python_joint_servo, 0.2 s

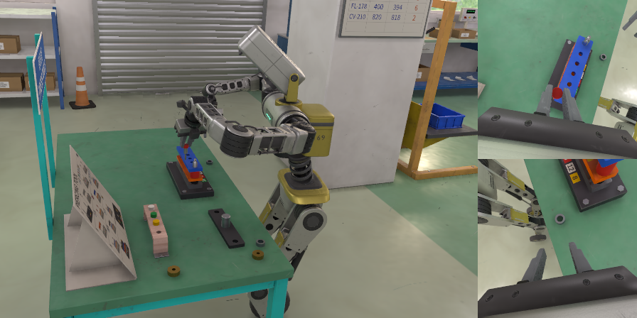R joints 85 100 -91 118 -65 78 -79, 292 -353 104, -2 46 -89, 100 5 0, 46. L joints 101 37 -89 111 -81 65 6, 426 15 210, 17 -47 -87, -94 -35 0, 20. Torso joints 411. Base. Camera 505 1631 861, -16 -90 -40, -99 15 6
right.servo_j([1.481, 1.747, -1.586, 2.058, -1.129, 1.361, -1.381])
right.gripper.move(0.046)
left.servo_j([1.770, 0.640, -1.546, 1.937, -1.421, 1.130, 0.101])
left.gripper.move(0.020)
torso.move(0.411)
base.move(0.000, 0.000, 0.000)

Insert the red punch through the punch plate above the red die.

right.servo_j([1.479, 1.746, -1.588, 2.058, -1.130, 1.357, -1.382])
left.servo_j([1.776, 0.480, -1.578, 1.917, -1.496, 1.082, 0.257])
left.gripper.move(0.000)
torso.move(0.413)
